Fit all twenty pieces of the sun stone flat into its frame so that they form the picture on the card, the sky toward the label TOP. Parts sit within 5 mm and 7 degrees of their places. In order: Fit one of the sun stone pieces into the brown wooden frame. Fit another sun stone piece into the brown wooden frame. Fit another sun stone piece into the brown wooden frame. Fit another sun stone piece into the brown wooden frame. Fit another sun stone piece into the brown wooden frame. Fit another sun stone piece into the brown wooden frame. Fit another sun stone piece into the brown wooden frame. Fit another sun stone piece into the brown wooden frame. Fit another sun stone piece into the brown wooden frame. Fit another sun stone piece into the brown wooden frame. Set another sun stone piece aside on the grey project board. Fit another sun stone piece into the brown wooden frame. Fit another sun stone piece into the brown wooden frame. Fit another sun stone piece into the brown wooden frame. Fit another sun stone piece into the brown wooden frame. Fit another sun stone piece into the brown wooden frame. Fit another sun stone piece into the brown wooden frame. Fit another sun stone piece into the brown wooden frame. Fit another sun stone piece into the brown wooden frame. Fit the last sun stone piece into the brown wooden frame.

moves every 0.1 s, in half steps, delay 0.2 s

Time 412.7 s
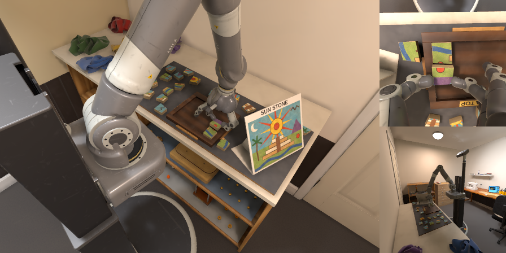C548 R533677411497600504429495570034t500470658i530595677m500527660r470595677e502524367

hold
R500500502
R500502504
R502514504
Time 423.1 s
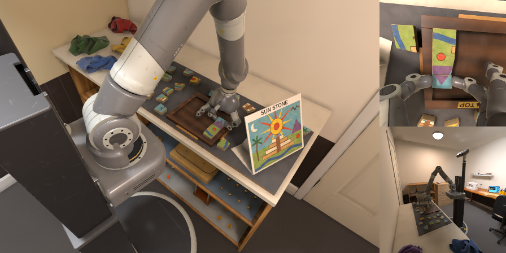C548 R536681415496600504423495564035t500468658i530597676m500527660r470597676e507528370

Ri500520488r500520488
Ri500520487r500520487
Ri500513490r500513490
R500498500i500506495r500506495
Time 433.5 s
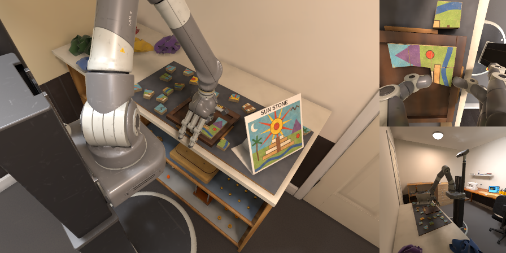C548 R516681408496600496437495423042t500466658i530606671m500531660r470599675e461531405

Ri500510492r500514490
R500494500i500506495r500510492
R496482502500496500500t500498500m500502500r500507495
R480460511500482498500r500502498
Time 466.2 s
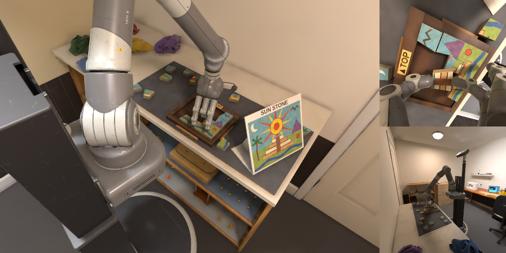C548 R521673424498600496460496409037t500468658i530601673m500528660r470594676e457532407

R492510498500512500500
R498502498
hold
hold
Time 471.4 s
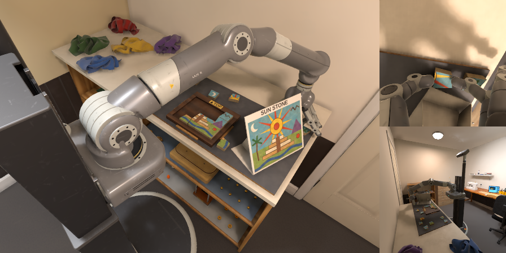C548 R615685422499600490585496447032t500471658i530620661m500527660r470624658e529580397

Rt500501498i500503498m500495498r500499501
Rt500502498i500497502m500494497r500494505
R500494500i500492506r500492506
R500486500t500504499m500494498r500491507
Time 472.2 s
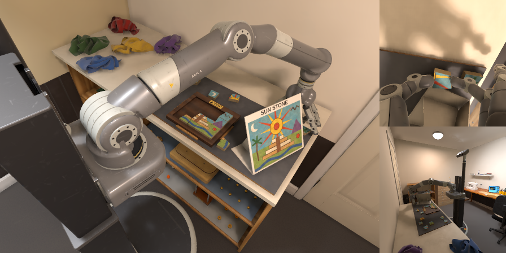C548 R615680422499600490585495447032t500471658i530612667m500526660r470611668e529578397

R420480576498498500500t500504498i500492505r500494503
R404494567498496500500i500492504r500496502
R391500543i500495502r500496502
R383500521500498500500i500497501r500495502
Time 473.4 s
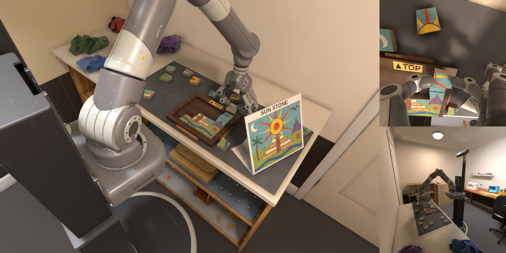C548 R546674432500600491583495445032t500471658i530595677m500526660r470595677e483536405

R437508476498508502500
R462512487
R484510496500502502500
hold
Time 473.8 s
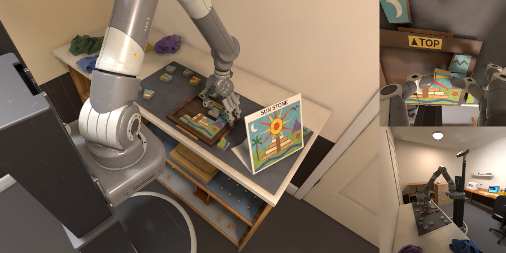C548 R531675426499600490580495440032t500471658i530595677m500526660r470594677e476531402

hold
hold
R502500498
R504504498500498500500t500503499i500502499m500495498r500502499
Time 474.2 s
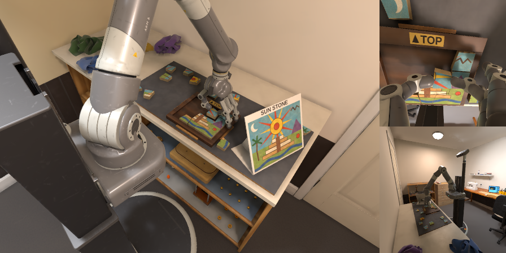C548 R530676426498600490580495440032t500471658i530595677m500526660r470594677e476531402

R504512498i500505498r500505498
R502518500t500502499i500507496m500496498r500507496
R500516498i500507496r500507496
R500512496i500506496r500507496
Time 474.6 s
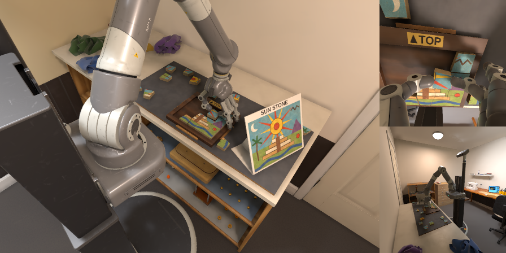C548 R531679426498600490580495441032t500471658i530599675m500526660r470598675e477533403

R500508494i500506497m500496499r500506497
R502506494i500503498m500497499r500503498
R502504496t500501500i500499501m500499500r500498501
R500502498498500498500t500499500i500496502m500501500r500496502
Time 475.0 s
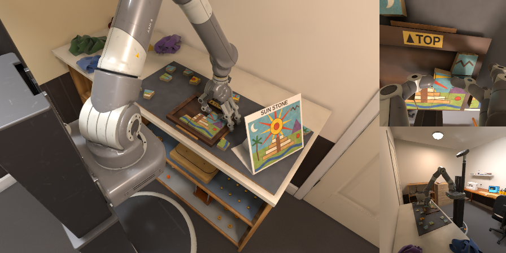C548 R531681425498600490580495440032t500471658i530605671m500526660r470605671e478534404

Rt500498500m500503500
R500498500t500497500m500504500
R502498500m500503500
Rt500499500i500508495r500508495
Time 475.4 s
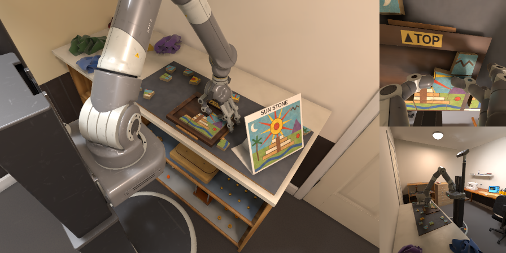C548 R531681425499599489580494440034t500469658i530602673m500527660r470602673e478534405

Ri500514491r500514491
Ri500515490r500515490
Ri500512492r500512492
R500492500i500509493r500509493
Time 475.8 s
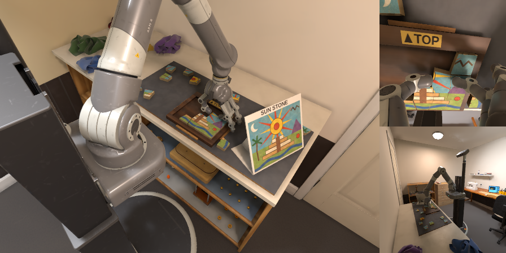C548 R531681425499599489580494440038t500468658i530611667m500529660r470611667e478534404

R498482496502496502500t500498500i500507494m500503500r500507494
R493470476500476502500r500505496
R489462454498454502500
R484478440498438502500i500502499
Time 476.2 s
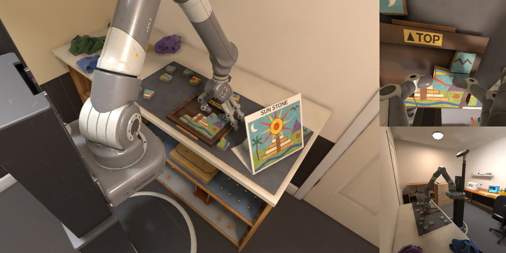C548 R531678424499599490582495444040t500467658i530622659m500530660r470622659e477533403

R482500431496426502500
R488510434492420500500
R494506438492420500500
R512498434492422500500
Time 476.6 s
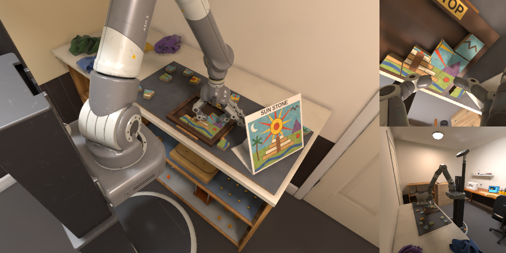C548 R527675410504599488600495492042t500466658i530626656m500532660r470625657e477524392

R532490431494426498500
R544486433496432498500
R548486441498442498500
R539496457498460500500
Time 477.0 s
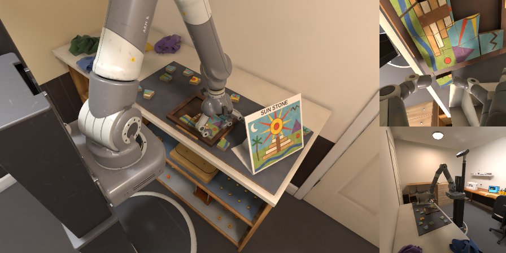C548 R532674395512599489586495550042t500466658i530625657m500532660r470625657e479520383

R525506475498476500500
R510508488
hold
hold
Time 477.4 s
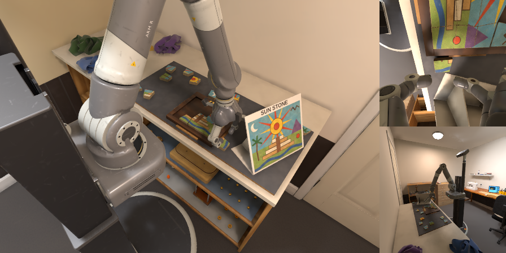C548 R539674387515598492569495572042t500466658i530625657m500532660r470625657e485518375

R500498500500500500500
hold
R500500500
R500506500
R502538502
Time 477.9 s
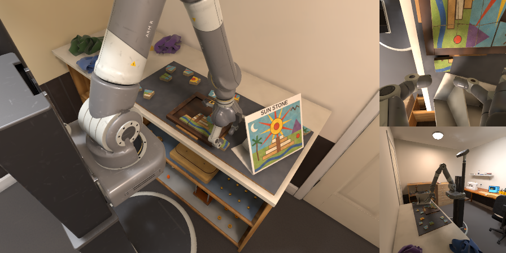C548 R539674387516598492569495572042t500466658i530625657m500532660r470625657e485518375

R502566502t500501500m500499500
R500552500t500503499i500499501m500496499r500499501
R498522498t500505500i500499500m500496500r500500499
R498504498t500506500m500495500
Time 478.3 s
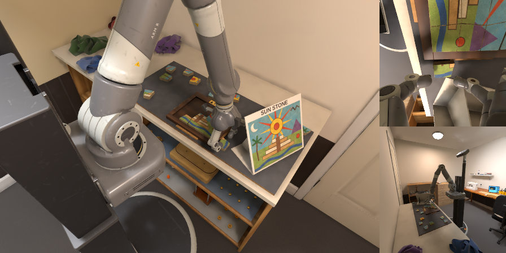C548 R539682387515598491569496572042t500466658i530625657m500532660r470625657e491523381

Ri500501499m500495500r500501499
Rt500499500m500499500
Rt500501498i500503497m500496498r500498502
Rt500503498i500498502m500494497r500493506
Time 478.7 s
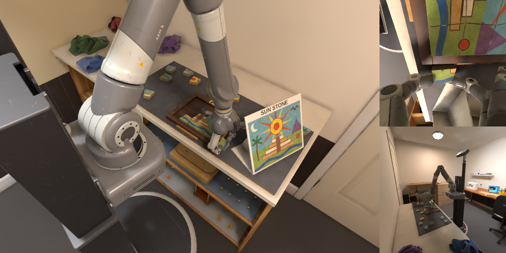C548 R539685387515598491569495572035t500470658i530620661m500529660r470624657e492525383

Ri500493506r500493506
R500494500i500492506m500494498r500492506
R500486500i500491506r500492506
R500474500i500493505r500492506
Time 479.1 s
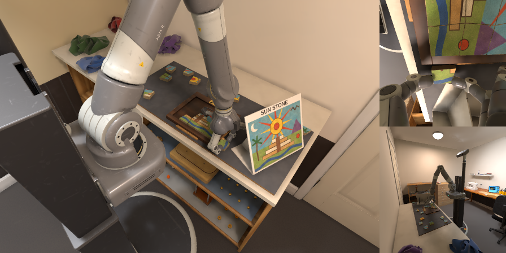C548 R539685387516598491569495572035t500469658i530619662m500528660r470620661e492525383

R494464504500504500500i500492505r500492505
R473454533500522500500t500504498i500492505r500492505e452476489
R452452565500540500500r500492505e436480506
R438464584498552500500i500495503r500492505e435492528
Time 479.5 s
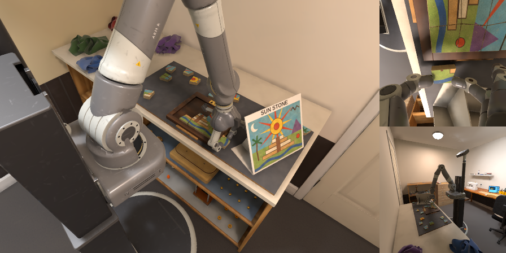C548 R538678388515598491572495569035t500469658i530607670m500528660r470609669e485520379

R429480592498558500500i500496502r500492505
R427490594500560500500r500493504
R427494594500560500500
R427498594500560502500i500498501r500498501
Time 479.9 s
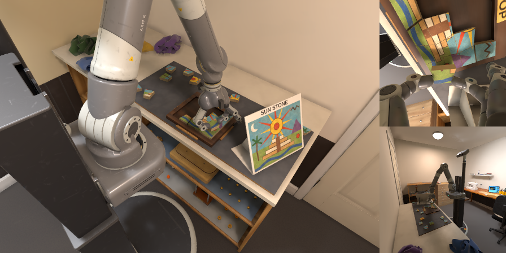C548 R524671407511598485594495535035t500469658i530601674m500528660r470600674e472520387

R427500592500560502500
R429502592500560500500
R429504594502560500500
R427510592502560502500
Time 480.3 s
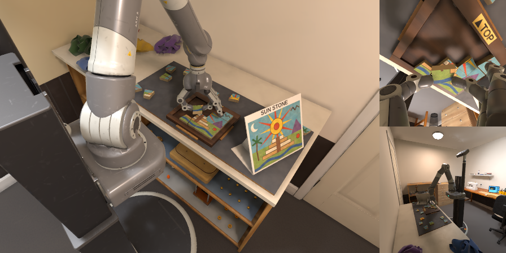C548 R509671425504598482600495494035t500469658i530599675m500528660r470597676e465524395

R429516588502558502500
R438526580502552500500
R450536567502544500500
R469540541502528502500
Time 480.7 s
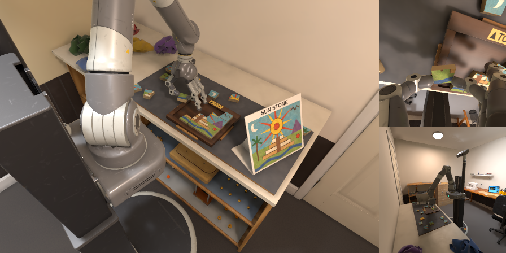C548 R493673446496598482586495449035t500469658i530599675m500528660r470597676e458531405

R487536518502512502500
R500528504
R502520500502500500500
R502514500
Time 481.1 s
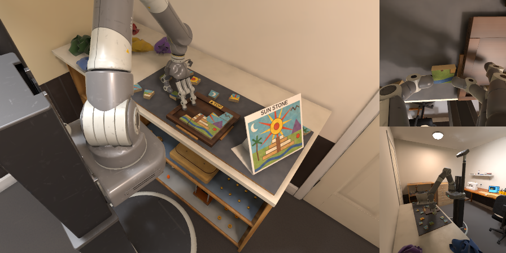C548 R485681457491598483572495431035t500469658i530599675m500528660r470597676e454539414

R502512498t500503499m500495498r500499500
Rt500501500i500498501m500498500r500499500
Rt500499500i500498501m500501500r500501500
Rt500498500m500502500r500501500
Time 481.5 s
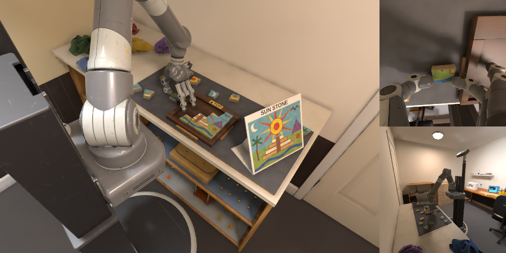C548 R485683457493598483572493431035t500469658i530601674m500528660r470596676e453541415

Rt500496500m500504500
hold
hold
Rt500499500
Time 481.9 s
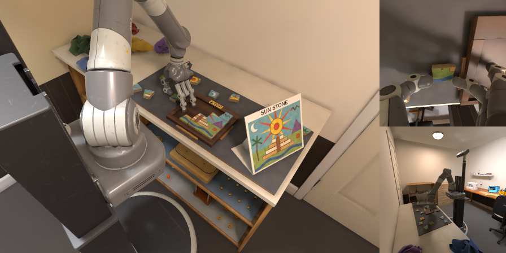C548 R485684457493598483572493431039t500468658i530601674m500530660r470598676e453541415

Ri500497502
hold
R504498498
R500486498502496506500i500496502
R478460505504482504500
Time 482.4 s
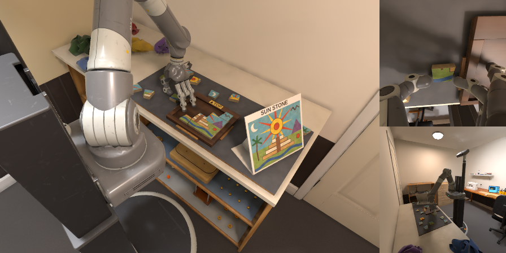C548 R485683457494598483572493431043t500465658i530601674m500532660r470597676e453541415

R452436517506464500500t500501500i500502499r500503498
R423440528508446498500i500514491r500514492
R407462535508434496500i500516490r500516490
R401480537508428496500i500516490r500516490
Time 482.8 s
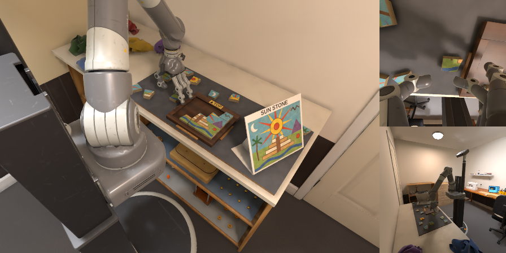C548 R478673460496599485584496446043t500466658i530599675m500532661r470599675e451535410

R397488537508426498500i500514490r500513490
R399496537510428500500i500511492r500511491
R401504537510430500500i500507494r500505495
R409510533510434502500r500503497
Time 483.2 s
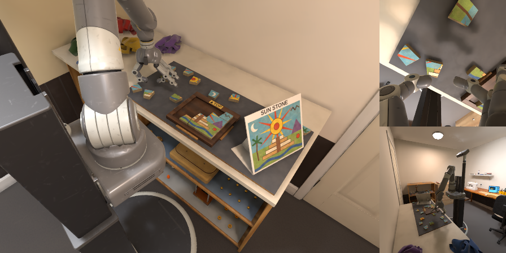C548 R456669469505600492600495499042t500466658i530619662m500532661r470618663e442531405

R421514530508442504500r500503497
R447518519506462504500i500502498r500503497
R470520509504480502500
R488512506502490502500r500505496
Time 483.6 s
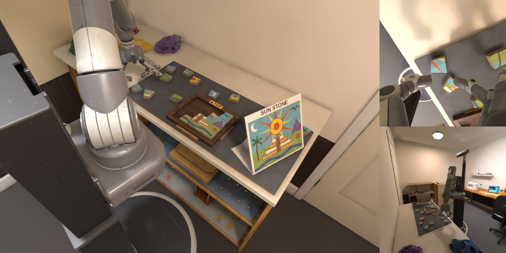C548 R437672476505600501589495545042t500466658i530623659m500532661r470616664e437532405

hold
Ri500503497
Rr500505496
R500506498r500505495
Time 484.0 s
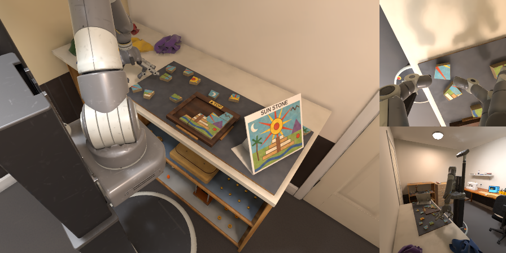C548 R434674477504600502586496551042t500466658i530623659m500532661r470619662e436534407

R502538500r500504496
R502566500t500501500i500502498m500499499
R502554500t500503499i500501499m500496498r500499501
R502522498t500504500i500502498m500496500r500501500
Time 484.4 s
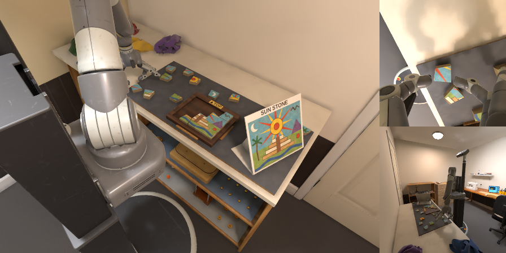C548 R434680477504600502586496550042t500466658i530622659m500532660r470624657e436536409

R500502498502500500500t500505500i500503497m500495500
Rm500496501
R500500500t500504500m500501500
Rt500500499i500503497m500497499
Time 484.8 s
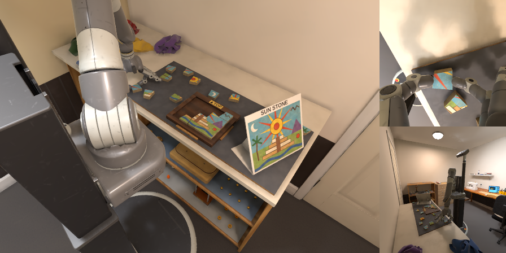C548 R434685477504600502586495550035t500470658i530621660m500528660r470624657e436540412

Rt500501499i500500499m500494498r500497502
Ri500495504m500493497r500492506
R500494500t500503499i500493506m500493498r500490508
R498486500i500494505r500493505
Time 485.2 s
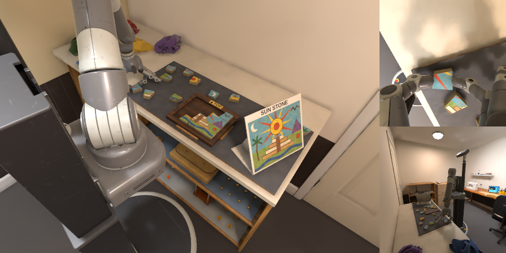C548 R435685477504600503586495550034t500470658i530619662m500528660r470621661e436540412

R500474500t500504498i500495503r500497502
R508464496i500496503r500499501
R543456481500498500500i500498501r500501499
R579454466500494500500
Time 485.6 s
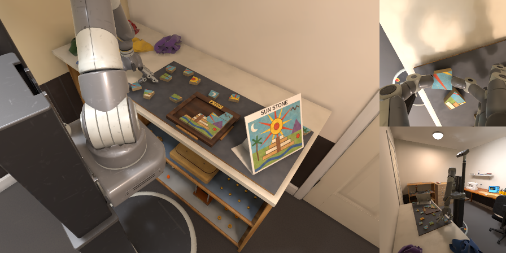C548 R435681477504600503586495550034t500469658i530608670m500527660r470607671e436538411

R603464457500492500500
R611480453498494500500i500503498r500497502
R613490451498494500500r500495503
R615492451500492500500
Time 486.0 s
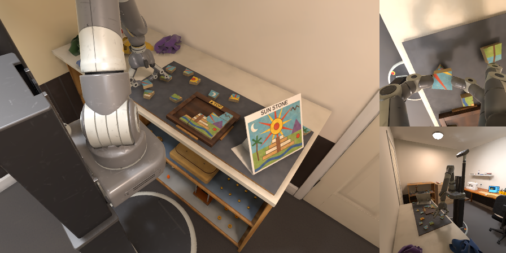C548 R453672469504600503584495554034t500469658i530604673m500527660r470608670e445529403

R617494451498492500500
R615496451498492498500
R615500451498492498500r500498501
R615500451500494500500
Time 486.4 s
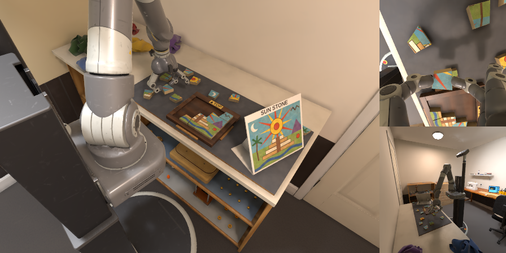C548 R478671458503600503581495559034t500470658i530605672m500527660r470603673e459524397

R617502451500494500500
R615504453500492498500r500498501
R613508453498492498500
R613510453498494500500
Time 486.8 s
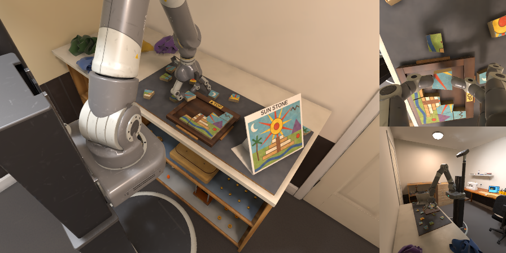C548 R504671447503600503577495564034t500470658i530605672m500527660r470602674e472523392

R605512455500494500500
R591514461500494498500
R563516474500496498500
R534518485
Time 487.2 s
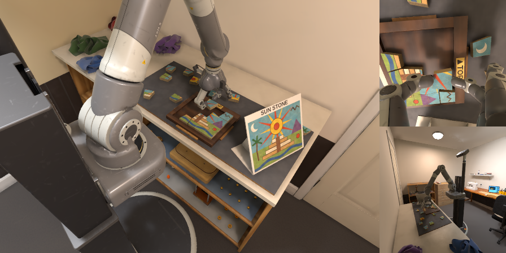C548 R528674436503600503573496568034t500470658i530605672m500527660r470600674e486525389

R514512494
R504502498
hold
hold
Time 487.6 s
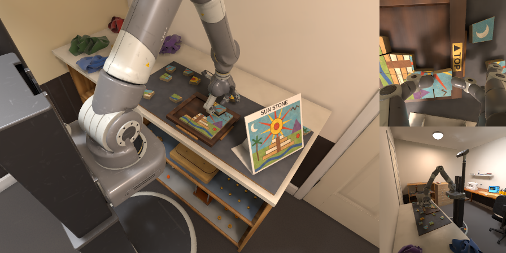C548 R535677433503600503572495569034t500470658i530605672m500527660r470600674e492528388

R500500502500498500500
R502502504
R502512502
R500520500
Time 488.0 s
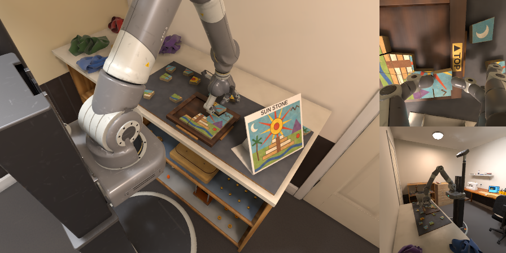C548 R535677434504600503572495570034t500470658i530605672m500527660r470600674e492528388

R498520498
R500512496t500503499i500502499m500495498r500499500
R502506496502500500500t500501500i500501500m500498500
Rt500499500m500501500r500501500
